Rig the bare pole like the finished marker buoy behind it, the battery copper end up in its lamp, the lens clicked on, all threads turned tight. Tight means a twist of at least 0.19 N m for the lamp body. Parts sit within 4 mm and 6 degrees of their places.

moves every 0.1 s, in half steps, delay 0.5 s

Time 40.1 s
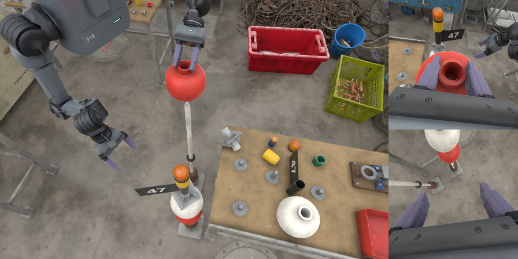C559 R434702338537590478447501415094e356695398 L493633389477556421404500528047e525604516

hold
hold
hold
L500516507
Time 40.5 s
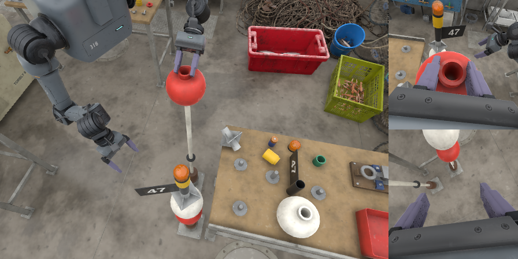C559 R434707338537590478447501415094e356703396 L492639389477556421404500528047e525611516

L500532512498498499500
L499552509
L499566502
L500580500
L502588501
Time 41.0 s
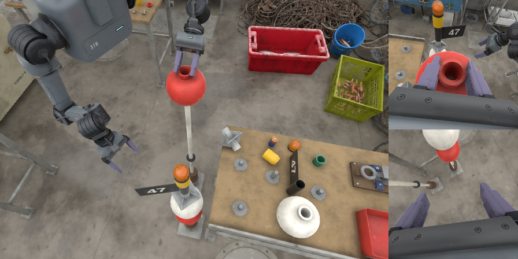C559 R434708338537590478447501415094e356703396 L492639389477556421404500528047e525611516

L502598501e498542503
L500602500e497542501
L499604502
L501606503
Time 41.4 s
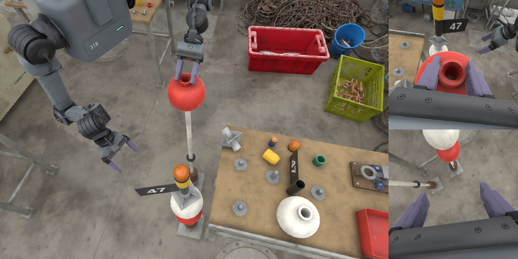C559 R434708338537590478447501415094e356703396 L492652390478556420404501528047e525617519

L500606500
L500604500
L500606500
L502606501e490544485
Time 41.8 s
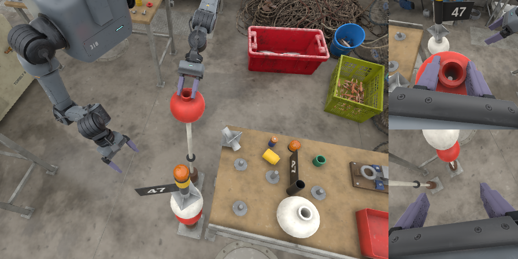C559 R434708338537590478447501415094e356703396 L492674390478556420404501528047e525627519

L501604503502500501500
L502604501
L500604500
L499604502
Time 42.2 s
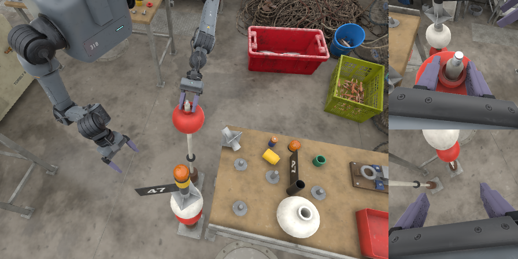C559 R434708338537590478447501415094e356703396 L492697390478555420404501528047e523639518

L499604502
L500606500
L500606500
L502604501
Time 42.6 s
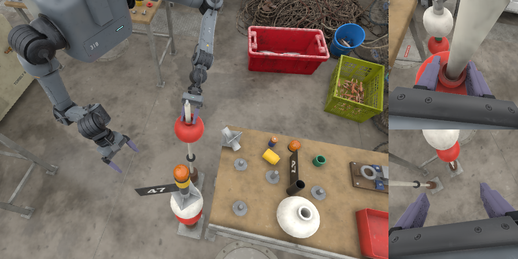C559 R434708338537590478447501415094e356704396 L493721390477556420404500528047e521649515

L502602501
L502604501
L499604502
L499602502
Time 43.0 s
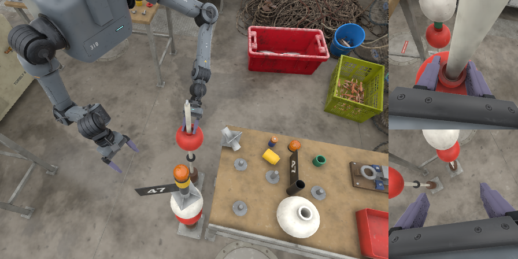C559 R434708338537590478447501415094e356704396 L492745390477556420404500528047e516661509

L500592500
L502578501
L502558501
L502538501
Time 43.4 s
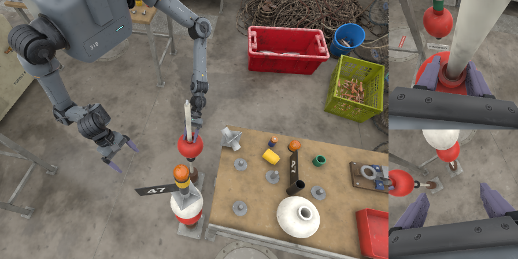C559 R434708338537590478447500415094e356704396 L493768390477556420404500528047e508673501

L503518502
hold
hold
hold
